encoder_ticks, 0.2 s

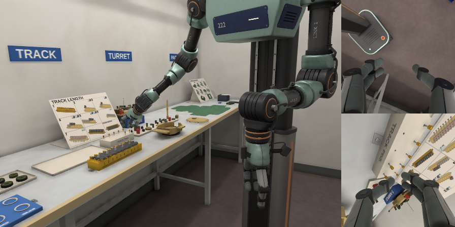R joints -27 39 77 -18 -57 69, 240 -684 105, 8 -76 -64, 72 -40 57, 14, tips 0 -16 146, 12 15 147, -12 15 146. L joints -13 -1 101 -1 -91 -131, 333 234 103, -4 1 -100, 65 76 -2, 62, tips 0 40 146, 12 -39 147, -12 -39 147. Torso joints 945. Base. Camera 861 568 441, -59 -78 -20, -80 61 -3
1746,2495,2926,1848,1403,2838,14,0,-16,146,12,15,147,-12,15,146,1901,2040,3202,2037,1015,562,62,0,40,146,12,-39,147,-12,-39,147,945,0,0,2048

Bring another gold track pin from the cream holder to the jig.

1809,2457,2814,1803,1465,2846,14,0,-16,145,12,14,146,-12,15,146,1901,2040,3202,2037,1016,562,61,0,40,146,12,-38,147,-12,-38,147,945,0,0,2048
